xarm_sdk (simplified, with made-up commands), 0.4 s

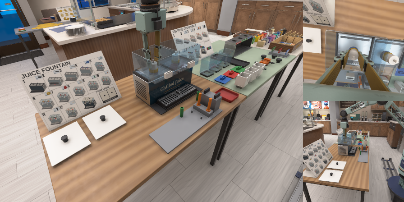R 877 -417 227, 0 0 -100, -43 -90 0, 40. Base. Camera 518 269 558, 39 -69 -61, -89 -45 -6
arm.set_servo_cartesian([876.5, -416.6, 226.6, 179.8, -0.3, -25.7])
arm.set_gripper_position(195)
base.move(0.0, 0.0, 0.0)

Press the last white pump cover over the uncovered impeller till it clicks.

arm.set_servo_cartesian([876.4, -416.5, 213.9, 179.8, -0.2, -25.7])
arm.set_gripper_position(144)
